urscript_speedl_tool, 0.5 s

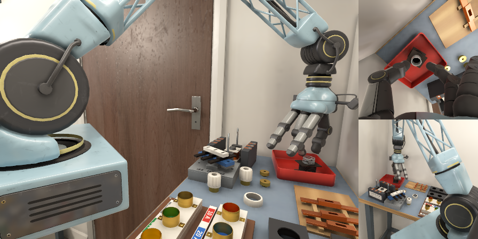R 384 177 560, -2 100 0, -91 -2 -42, 40, tips 0 -33 176, 30 123 159, 0 30 178, -30 124 157. Camera 264, 0 17 99, 100 0 0

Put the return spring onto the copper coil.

speedl(in_tool([0.001, -0.002, 0.003, 0.00, 0.00, 0.00]), a=5)
rq_move(189)
set_thumb([0.000, 0.000, 0.000])
set_index([0.000, 0.000, 0.000])
set_middle([0.000, 0.000, 0.000])
set_ring([0.000, 0.000, 0.000])
